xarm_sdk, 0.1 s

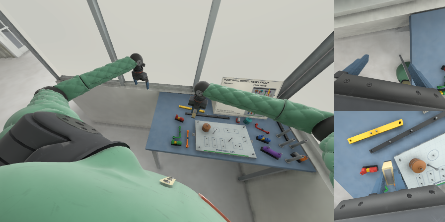R 647 118 133, 0 0 -100, 17 -99 0, 23. L 658 590 169, 0 0 -100, 0 -100 0, 110. Base. Camera 129 46 752, 54 31 -78, 50 -86 0
right.set_servo_cartesian([647.1, 118.4, 132.7, 180.0, -0.2, 9.8])
right.set_gripper_position(179)
left.set_servo_cartesian([657.9, 589.9, 168.9, 179.9, 0.2, -0.1])
left.set_gripper_position(850)
base.move(0.0, 0.0, 0.0)

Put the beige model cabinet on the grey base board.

right.set_servo_cartesian([653.2, 58.4, 149.4, 179.9, -0.1, 11.8])
right.set_gripper_position(103)
left.set_servo_cartesian([658.0, 589.0, 169.7, 179.8, 0.2, -0.1])
